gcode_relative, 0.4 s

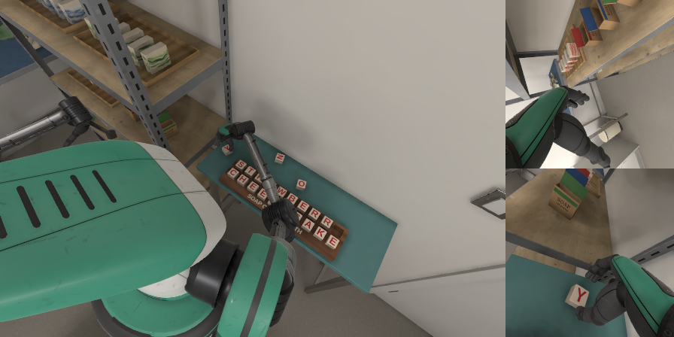R 539 103 56, 0 1 -100, 55 83 1, 52, tips 15 13 125, 23 80 125, 6 80 125, -10 40 66, -21 39 59. L 266 547 219, -43 57 -70, -90 -35 27, 96, tips 15 12 123, 21 -106 124, 4 -106 125, -13 -107 122, -28 -104 102. Base. Camera -17 -186 879, 50 14 -85, 35 -94 5

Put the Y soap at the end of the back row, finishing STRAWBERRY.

T1 G91 G1 X0.8 Y-0.3 Z-7.3 A0.0 B0.0 C0.0 S52.1
